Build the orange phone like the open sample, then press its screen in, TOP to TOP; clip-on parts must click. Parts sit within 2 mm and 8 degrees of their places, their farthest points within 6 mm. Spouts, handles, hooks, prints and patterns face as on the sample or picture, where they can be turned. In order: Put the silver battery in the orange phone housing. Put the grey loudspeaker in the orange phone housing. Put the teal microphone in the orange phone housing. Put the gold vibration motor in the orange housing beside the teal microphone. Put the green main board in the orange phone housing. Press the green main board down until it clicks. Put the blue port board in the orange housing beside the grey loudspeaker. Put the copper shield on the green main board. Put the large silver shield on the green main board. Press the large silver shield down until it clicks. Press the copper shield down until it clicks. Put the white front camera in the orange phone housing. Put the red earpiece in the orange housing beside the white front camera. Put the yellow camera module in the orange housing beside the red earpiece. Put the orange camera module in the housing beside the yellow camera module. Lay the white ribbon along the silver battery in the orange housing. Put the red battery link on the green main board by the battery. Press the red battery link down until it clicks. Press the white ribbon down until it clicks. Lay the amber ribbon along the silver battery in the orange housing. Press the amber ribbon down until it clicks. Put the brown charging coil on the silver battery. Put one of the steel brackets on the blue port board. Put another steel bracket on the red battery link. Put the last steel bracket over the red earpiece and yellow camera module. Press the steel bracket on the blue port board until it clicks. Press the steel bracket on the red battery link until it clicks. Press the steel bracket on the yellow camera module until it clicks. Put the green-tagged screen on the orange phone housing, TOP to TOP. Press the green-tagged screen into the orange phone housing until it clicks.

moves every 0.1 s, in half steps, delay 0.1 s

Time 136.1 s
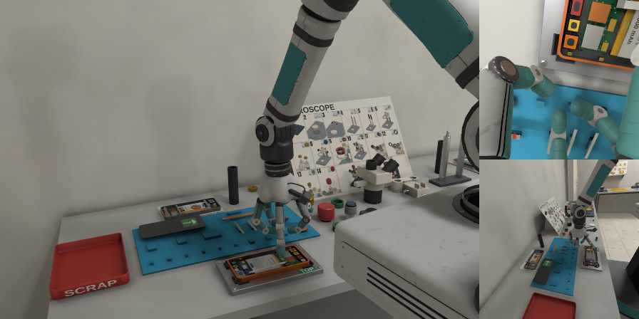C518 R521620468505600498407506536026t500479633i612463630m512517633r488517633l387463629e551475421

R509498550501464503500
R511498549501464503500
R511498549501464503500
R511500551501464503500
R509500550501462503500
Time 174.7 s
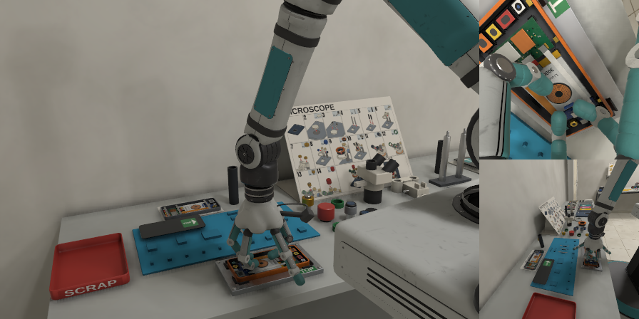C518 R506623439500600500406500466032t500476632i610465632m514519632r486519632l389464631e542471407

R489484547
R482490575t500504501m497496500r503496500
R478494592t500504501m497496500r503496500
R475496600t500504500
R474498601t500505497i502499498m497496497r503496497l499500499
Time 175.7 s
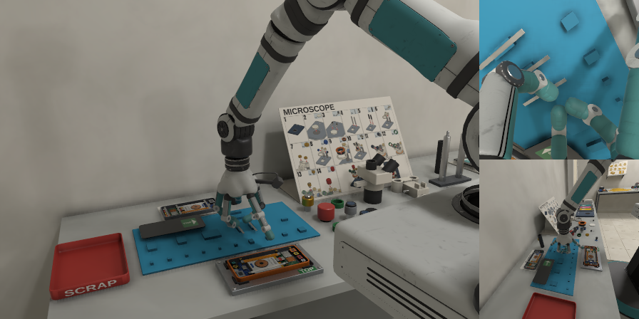C518 R494621482500600499406500467014t500485633i609465632m508512633r491512633l388463630e540487425

R492520531
R498518510l498500498
R502512501
R503508499l497499497
hold
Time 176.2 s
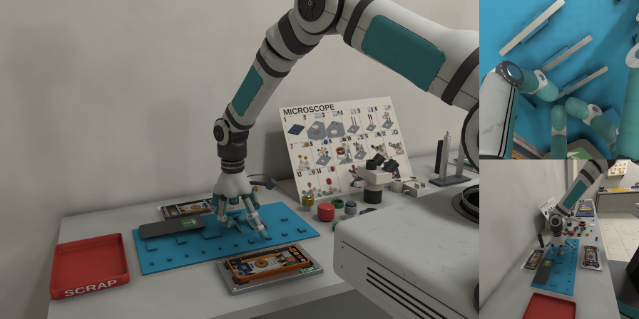C518 R492626490500600500406500467014t500485632i609465632m508512633r491512633l389464631e538495430

hold
hold
Rt500503500m498497500r502497500l499499499
Rt500505500m497496500r503496500
Rm497496500r503496500
Rt500505501m497495500r503496500l499500499
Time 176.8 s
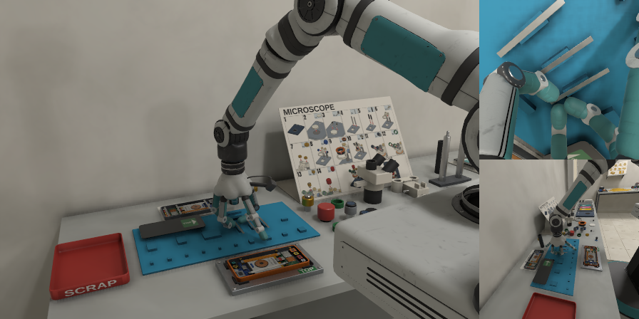C518 R492627490500600500406500467008t500488632i609465632m507510633r493510633l388463630e538495430

Rt500505501m497495500r504496500
Rt500505500m496495501r505495501
Rt500501499m498498498r503499498
Rt500503497i501499499m497497496r503498496l501500501
Rt500503496i499500501l503501502
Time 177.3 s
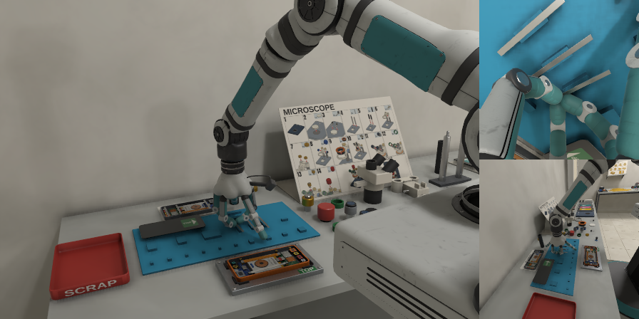C518 R492626490500600500406500467001t500492634i610465632m506507636r493506636l389464631e538495430

Rt500505497i498501502m496496496r505496496l504501503
Rt500504498i497501502m496496497l503501503
R503492499l506502504
R503482499t500504497l506502504
R503474482i496501503r504497497l504501503
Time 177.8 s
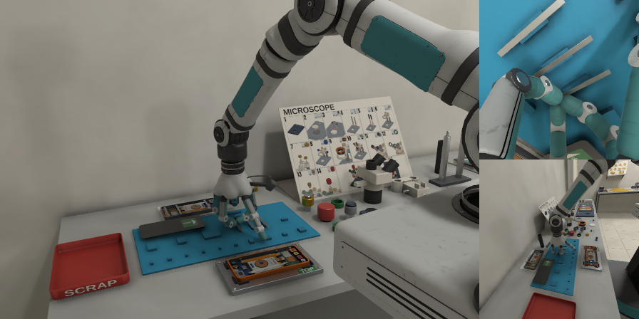C518 R492626490500600500406500467001t500492634i606466635m505507634r493507634l393465634e538495430

R506470451l502501501
R508474424i496501503
R510484407
R510494401
R509498398
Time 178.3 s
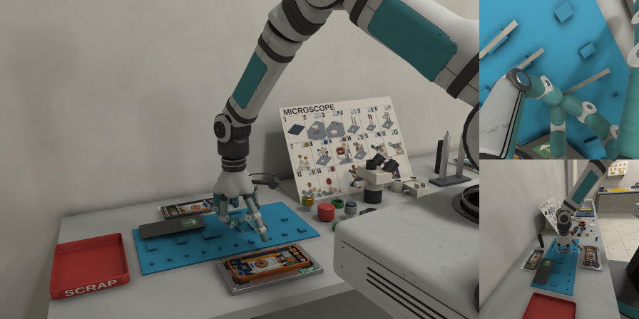C518 R493620473500600501406500467001t500492634i602467638m506507634r493507634l399467638e540482419

R509498398
R510500401
R509502414
R509502431
R505504453
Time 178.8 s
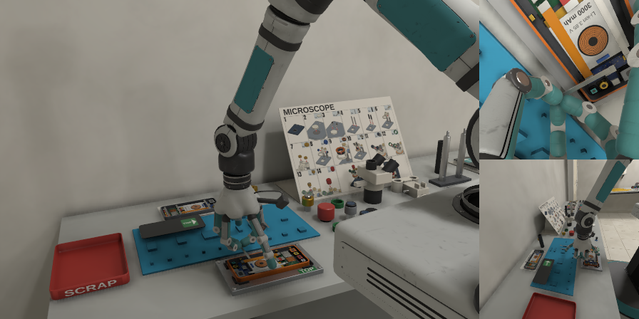C518 R495621449500600501406500467001t500492634i602467638m506507634r493507634l399467638e539475410

R504506472
R503508486
R502506494
hold
R502500501
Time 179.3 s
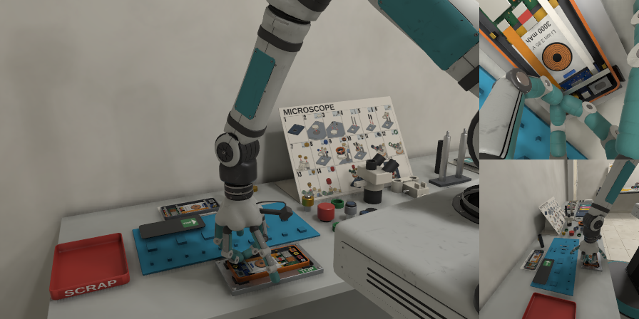C518 R496623442500600500406500467001t500492634i602467638m506507634r493507634l399467638e538474407

hold
R503498499
hold
R503500499500498500500
R503502499502498501500
R502504501502498501500
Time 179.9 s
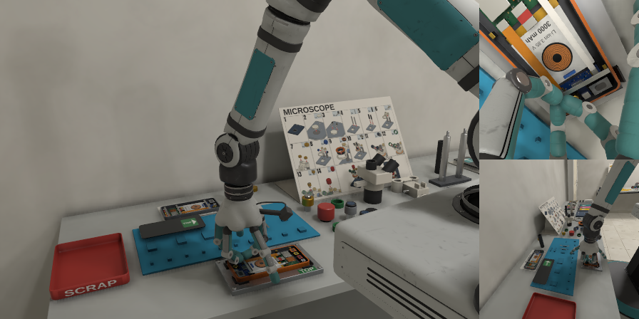C518 R496623442500600500406500466001t500492634i602467638m506507634r493507634l399467638e538474408

R503504499502498501500
hold
hold
R503504499498498499500l500500501
Ri499501501l501500501
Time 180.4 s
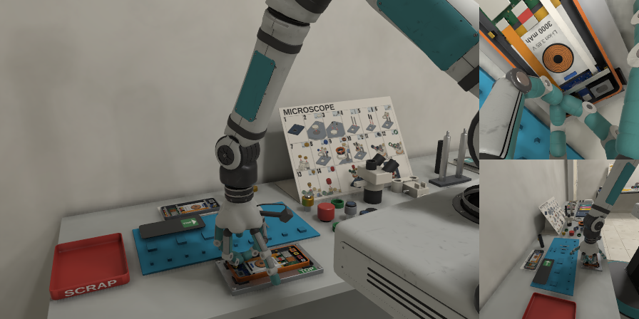C518 R496624442500600502406500465001t500492634i602467638m505506634r493506634l399467638e538474408

R503504499i498501501
R503504499498500499500
Rl501500501
hold
hold
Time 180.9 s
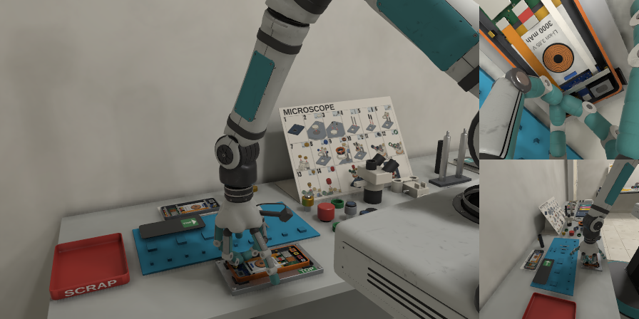C518 R496624442500600500406500465001t500492634i600468639m505506634r493506634l400467639e537475408

R503506499
hold
R503506499498498499500
hold
hold
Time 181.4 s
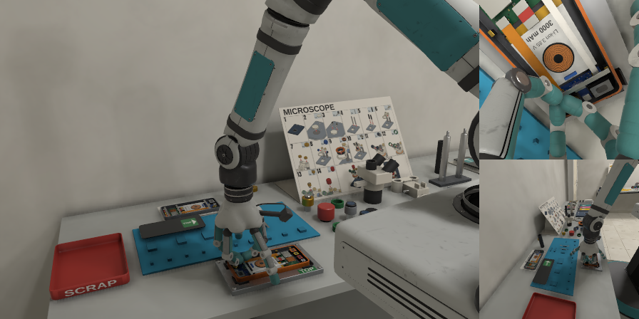C518 R495624442500600500407500464001t500492634i600468639m506506634r493506634l400467640e537475408

R503504499
R503500499
R503500499500500500500
hold
hold
R503498499
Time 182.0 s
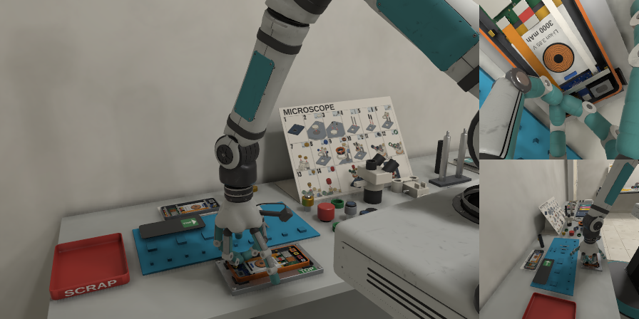C518 R495624442500600500407500464001t500492634i600468639m506506634r493506634l400467640e537475408

R503496499t500505496r504498498
hold
hold
R503500499i501499499l499500499
R503502499
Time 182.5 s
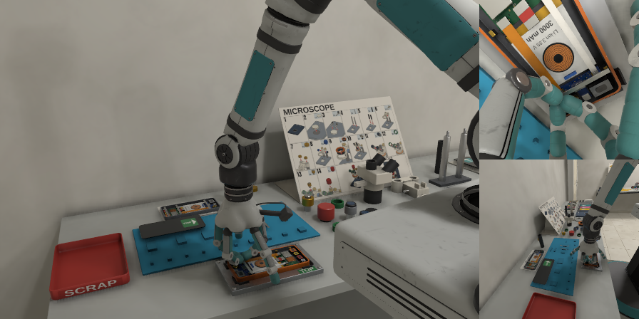C518 R496624442500600500407500464001t500492634i600468639m506506634r493506634l400467640e538474408

R503502499
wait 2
R503498497t500502498m498498499r502499499
R504498495t500499500m500499500r500499500
R505500493m500501500r500501500
R505500493t500499500m501501500r500501500
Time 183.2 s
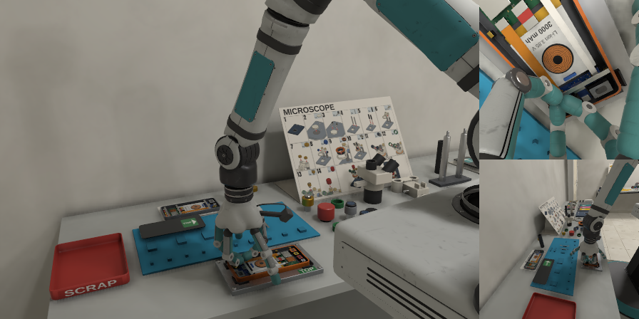C518 R496624442500600500407500464001t500491634i601467638m506506634r493506634l399467639e537474408

R504498495t500499500m501502500r500502500
Rt500498500r500502500
Rt500495499i504499498m502504499r498504499l496499497
Rt500493499i507498495m503506499r497506499l492497494
Rt500495499i508498494r498505499l491497493
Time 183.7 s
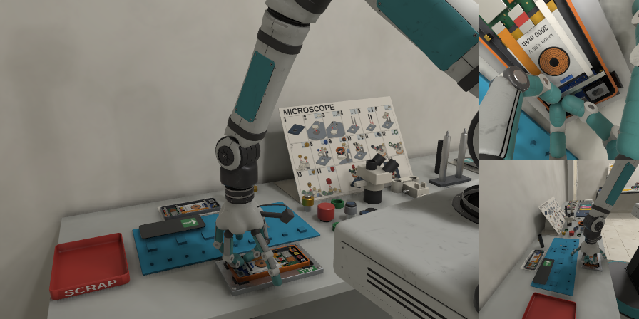C518 R496624441500600500407500464006t500489634i602467638m507508634r492508634l399467638e537474408

Ri507498494r499503499l492497494
Ri506498495m500501500
Rl497499497
Rt500501500m499499499r501500500
R502488505i501500499l499500499
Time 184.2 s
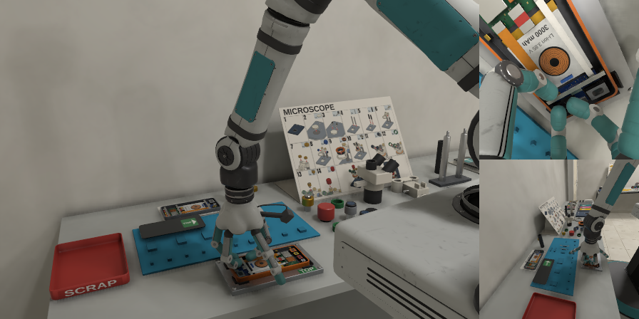C518 R496624441500600500407500464016t500484633i612464630m509513633r490513633l388464630e537474408

R503480514
R505480543
R508484574500502500500
R511490596
R512496603
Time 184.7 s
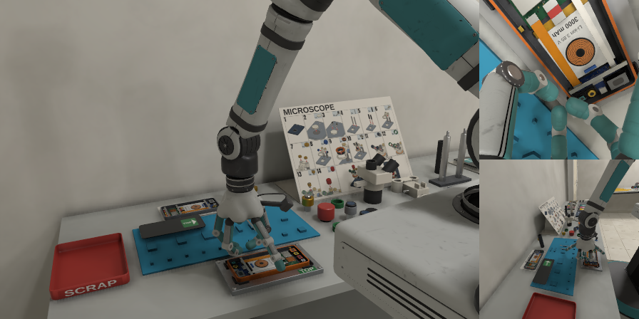C518 R497621450500600500407500464014t500485633i613464629m509512632r491513633l387463629e540474411

R511498605500502500500
R511498605
R510500602502502501500
R510504598
R509512583
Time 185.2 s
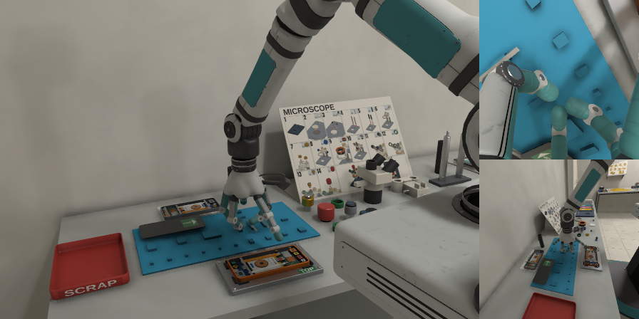C518 R499620479500600499406500466014t500485633i613463629m509512632r491513633l387463629e543483424

R508518563
R506520534
R504518512
R502512501
R501508498
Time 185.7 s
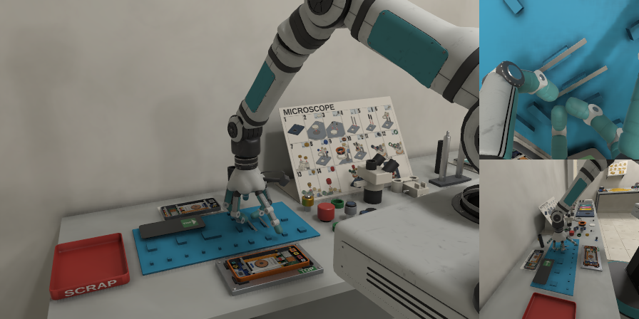C518 R500626493500600500406500466014t500485633i613463629m509512632r491513633l387463629e543493432

R501502498500502500500
hold
hold
Rt500502500m499499500r501498500
Rt500505500m497496500r503496500
R503498499t500505500r503496500
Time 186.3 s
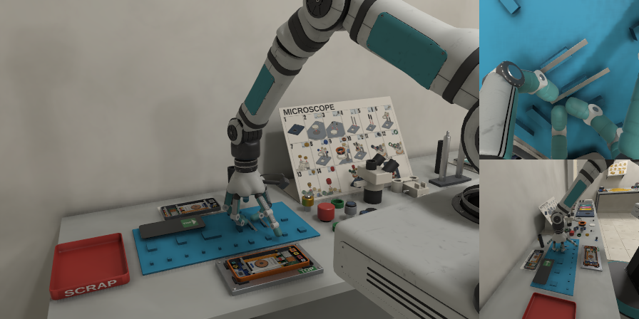C518 R500627493500600500406500467014t500485633i613463629m509512632r491512633l387463629e542494432

Rt500505500m497496500r503496500
Rt500505500m500500499r503495500
Rt500505500r504495500
Rt500504500r505494501
Rt500502498i499500501m498497499r502498497l501500501
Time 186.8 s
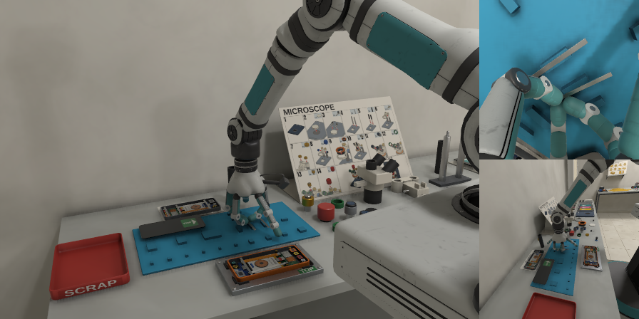C518 R500627493500600500406500467004t500492633i613463629m507510633r494507635l387463629e542494432

Rt500502497i496501504r502498495l505502504
Rt500502496i494502505l506502505
Ri494502505l506502505
R503496499t500502498i495501504l505501504
R503488499i495502504r502498498l505501504
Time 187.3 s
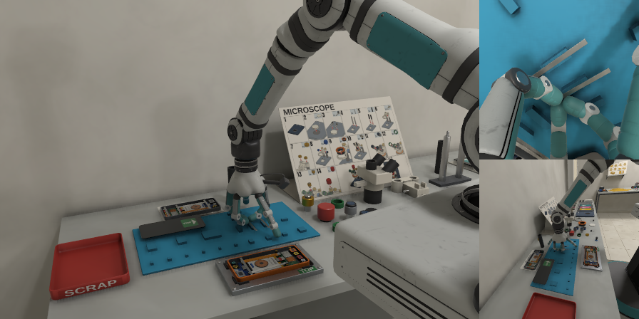C518 R500627493500600500406500467003t500492633i607465634m507509633r494507633l393465634e542493432

R505478493m498498498l504501503
R511472470502500501500i496501503
R521470444
R529478423l501501501
R533490412502500501500
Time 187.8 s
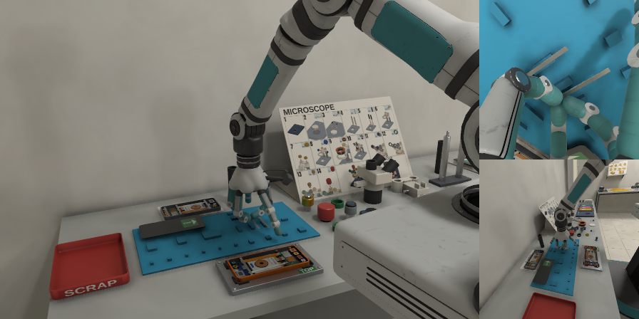C518 R503621487500600501406500467003t500492633i602467638m507509633r494507633l397466637e544486427

R536498407
R536498407
R535498408500500500500
R533500414502500501500
R527502429
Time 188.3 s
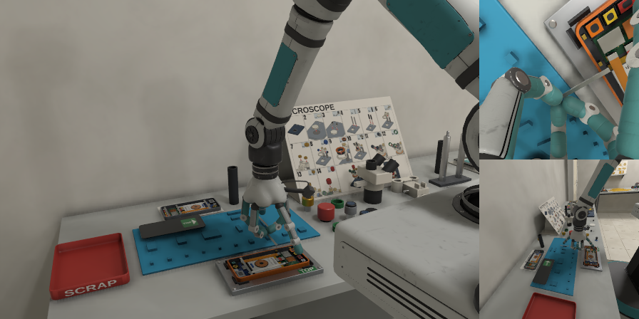C518 R511620462499600502406500467003t500492633i602467638m507509633r494507633l398467638e548473416

R521504446
R513506466
R508506484
R505506491
R503504497
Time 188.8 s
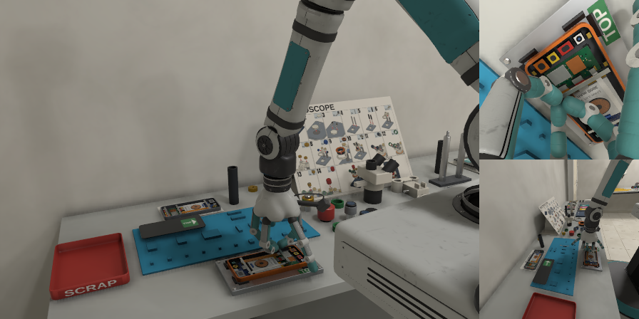C518 R516622449499600503406500467003t500492633i602467638m507509633r494507633l398467638e548470411

hold
hold
hold
R502502501
R502506501
R502506501502500501500
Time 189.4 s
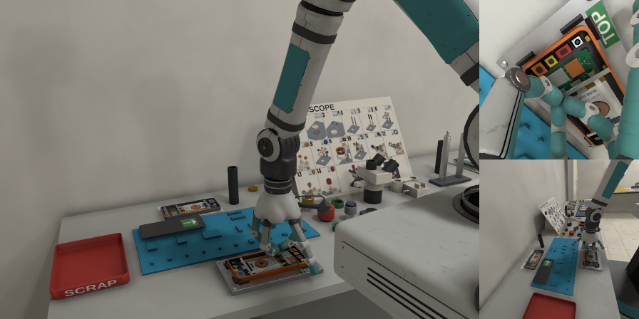C518 R516623449499600503406500467003t500492633i602467638m507509633r494507633l398467638e548470412

hold
R503500499
hold
hold
hold
R503498497t500501499m499499499r501499499
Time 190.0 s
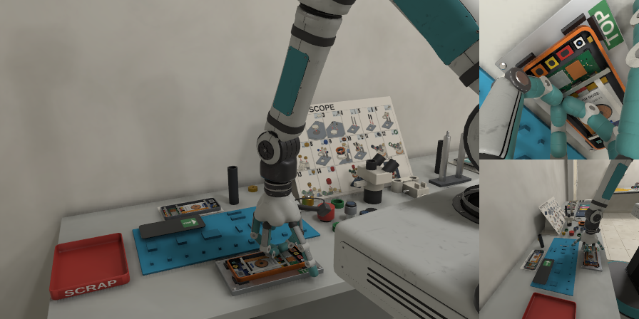C518 R516624449499600504406500467003t500492633i602467638m507509633r494507633l398467638e547471412

R504498495t500501500m500499500r500499500
R504498495t500499500m500501500r500501500
R504498495m501501500r500501500
Rt500498500m501502500r500502500
Rt500495500i504499497m502503500r499503500l496499497
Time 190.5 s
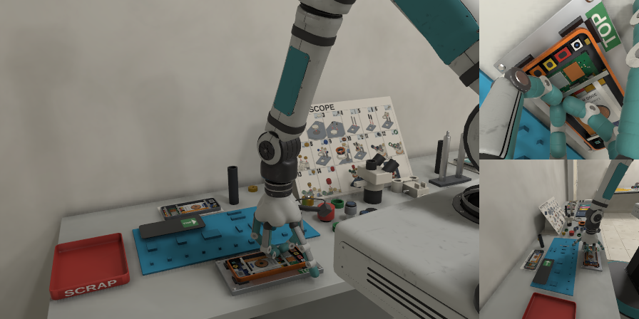C518 R516624448499600503406500467005t500491633i602467638m508510633r493508633l398467638e547470412

Rt500493500i507498494m503505500r497505499l493498494
Ri509497493m502503500l491497493
Ri507498494m501501500l493497494
Ri505499496l495498496
Rm499499500r500501500
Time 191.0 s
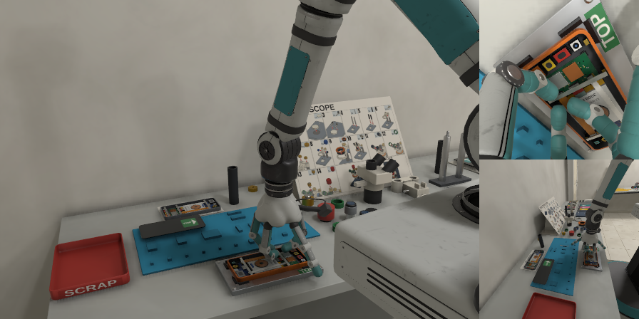C518 R516624448499600503406500467016t500484633i611464631m510514633r490512632l389464631e547470412

Ri504499497l498499498
hold
Ri502499498
hold
Rt500501500
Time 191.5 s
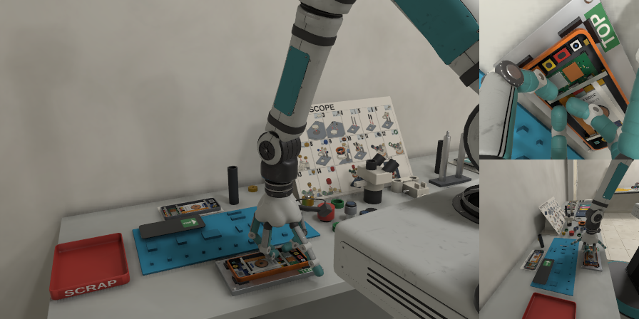C518 R516624449499600503406500467016t500484633i613463629m509513633r490513632l387463629e547470412

R502492501r501499500
R500484506
R497480531498500499500
R492482561496500499500
R489490586496500499500
R486496598496500499500
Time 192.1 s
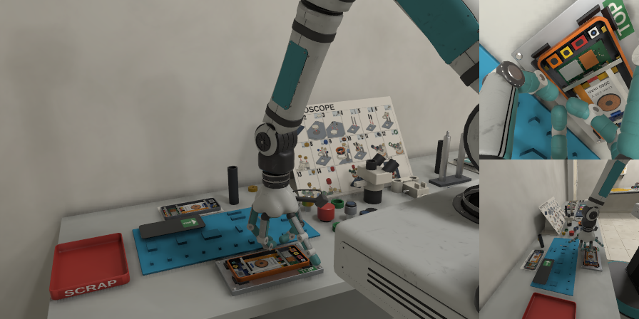C518 R515621455500600502406500467014t500485633i613463629m509513633r491512632l387463629e549471414

R486498599496500499500
R486498599496500499500
R486500599496500500500
R486502598496500500500
R490510582496500499500
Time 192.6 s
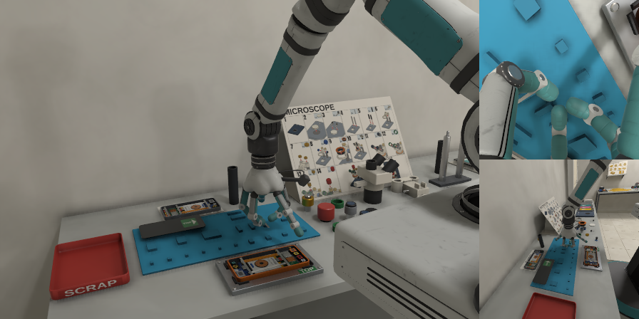C518 R511621482501600497406500467014t500485633i613463629m509513633r491512632l387463629e548482427

R492518561
R495520535500500500500
R499518515
R501512503
R503508499
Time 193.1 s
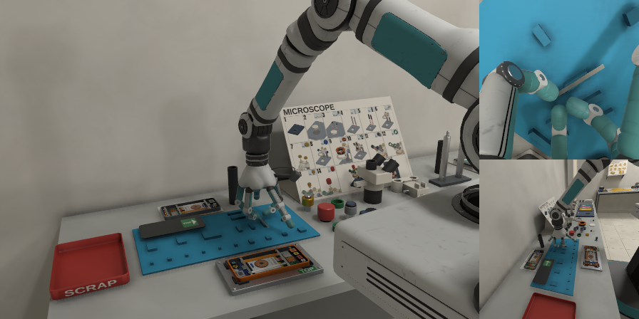C518 R508625497502600495406500467014t500485633i613463629m509513633r491512632l387463629e546494435

R503504499500500500500
hold
hold
Rt500501500m499499500
Rt500505500m497496500r502497500
Rt500505500r503496500
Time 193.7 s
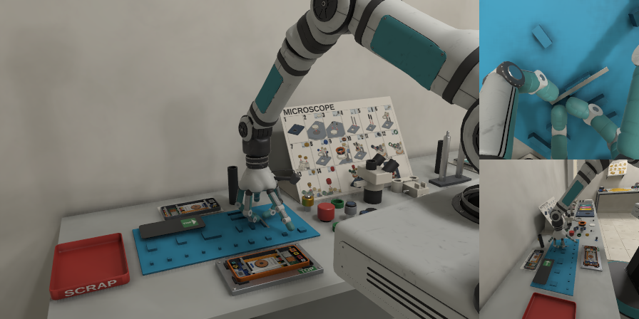C518 R508627497502600495406500467012t500486633i613463629m508512633r492512633l387463629e546495435

Rt500505500m497496500r503496500
Rt500505500m497495500r503496500
Rt500505500m496495500r503496500
Rt500505500m495495501r504495501
Rt500501499m498499498r502499499
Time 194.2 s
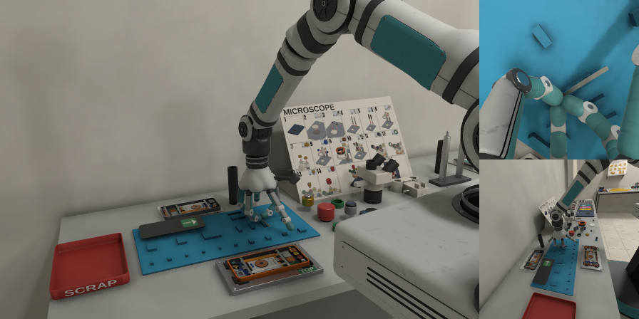C518 R508626497502600495406500467001t500493634i613463629m506507635r493507634l387463629e546495435

Rt500503496i498501502m497498495r503498496l502501502
Ri496501504m497498495l504502504
Ri494502505l505502505
Rl505502504
R503490499
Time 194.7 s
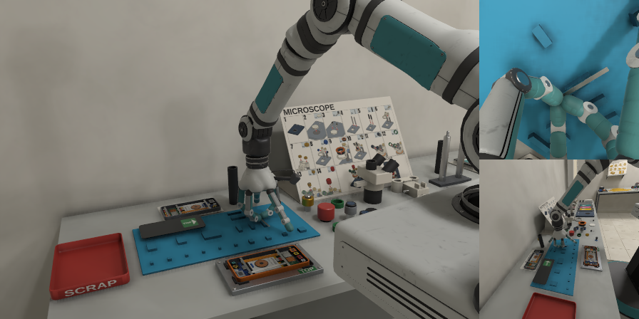C518 R508627497502600495406500467001t500492633i608465634m506507634r493507633l391465633e546495435

R503480497i500500499r502499498l503501502
R509472476503500499500i502499498l505501503
R519470450505500498500i503499498r502499499l506502504
R526476426505500498500r503498498
R532488411505500498500
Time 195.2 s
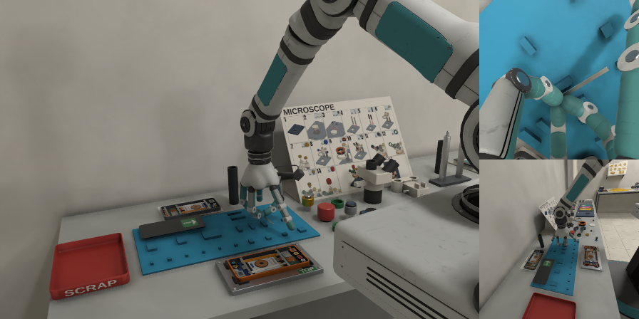C518 R511621490503600497406502467001t500493633i602467638m506507634r493507633l398467638e547488431

R534494404507498498500
R534496404507500498500
R536498407506500496500
R533500408506500496500
R528502421505500498500
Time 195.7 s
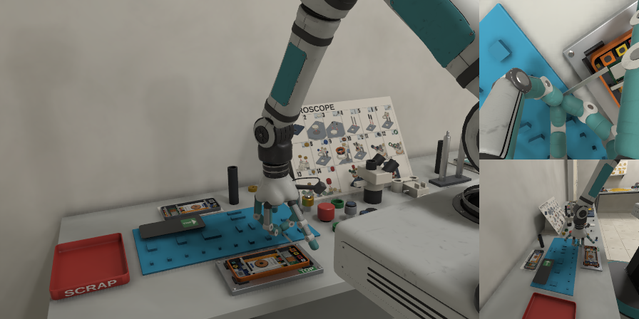C518 R520620464505600504406506467001t500493633i605466636m506507634r493507633l400468639e550473418

R523504438503500499500
R518506460
R510506478500500500500
R506506489
R504506495
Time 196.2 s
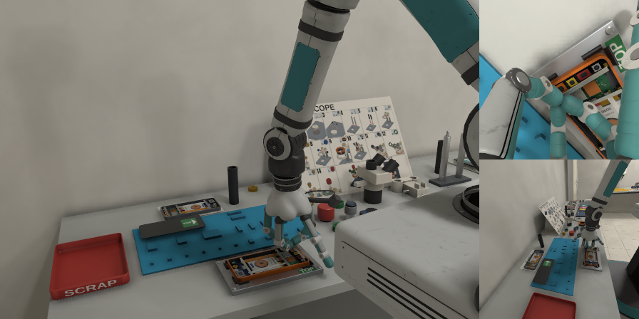C518 R524622452506600507406508467001t500493633i605466636m506507634r493507633l400468639e550469412

hold
hold
hold
R502502501496502499500
R502504501494502498500
R502504501494502498500
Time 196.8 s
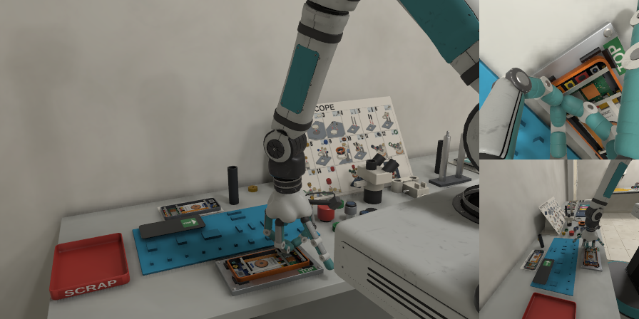C518 R524623452507600505406508467001t500493633i605466636m506507634r493507633l400468639e550470413

R502504501494502498500
hold
hold
hold
R503498497t500502498m498498498r502498498
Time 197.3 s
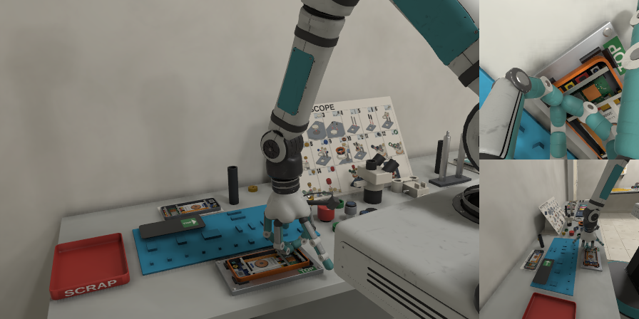C518 R524624452508600501406508468001t500492633i605466636m506507633r494507633l400468639e549471414

R504498495t500501499m499499499r501499499
R504498495t500499500m500501500r500501500
R505498493m501501500
Rt500499500r499501500
Rt500498500m501501500r499501500
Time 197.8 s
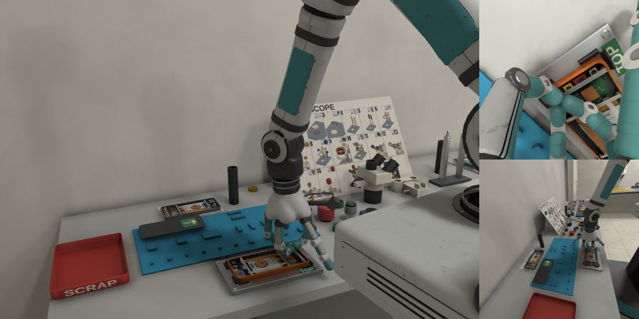C518 R524624451508600501406508468003t500492633i605466636m507508634r493508633l400468639e549471414

Rt500496500i503499498m501503500r498503500l495498497
Rt500493499i505498495m502505499r497506499l492497494
Rr498504499l491497493
Rt500496500i506498495r499503500l493498494
Rl495498495
